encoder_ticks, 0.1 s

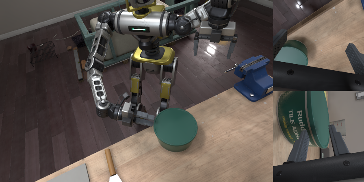R joints 67 -3 -64 43 -49 57 -173, 534 186 92, -11 97 -21, -2 21 98, 38. L joints 17 125 6 113 131 -98 23, 285 372 274, 0 0 -100, 0 100 0, 110. Torso joints 386. Camera 910 357 716, -60 -34 -72, -35 93 -14
2806,2015,1317,2532,1489,2694,84,38,2247,3465,2119,3334,3537,932,2305,110,386

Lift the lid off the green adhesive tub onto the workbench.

2804,1996,1330,2512,1473,2696,83,38,2247,3464,2118,3335,3537,932,2305,110,387
